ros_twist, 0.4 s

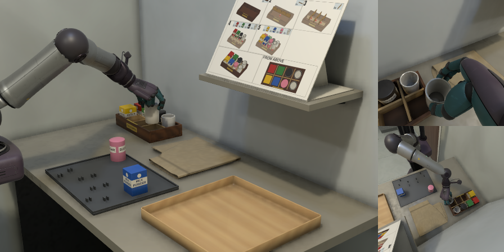R 697 60 151, 36 29 -89, 63 -78 0, 48, tips 14 13 124, 24 76 125, 7 76 125, -10 43 55, -22 42 51. Base. Camera -342 -1607 717, 56 77 -32, 81 -59 -2

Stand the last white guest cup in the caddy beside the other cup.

twist: {linear: {x: 0.035, y: 0.056, z: 0.006}, angular: {x: 0.00, y: 0.01, z: 0.02}}
gripper: {position: 0.033}
thumb: {thumb_x: 0.003, thumb_y: 0.000, thumb_z: 0.000}
index: {index_x: 0.000, index_y: 0.000, index_z: 0.000}
middle: {middle_x: 0.000, middle_y: 0.000, middle_z: 0.000}
ring: {ring_x: 0.000, ring_y: 0.000, ring_z: 0.000}
little: {little_x: 0.000, little_y: 0.000, little_z: 0.000}
cmd_vel: {linear: {x: 0.000, y: 0.000}, angular: {z: 0.000}}
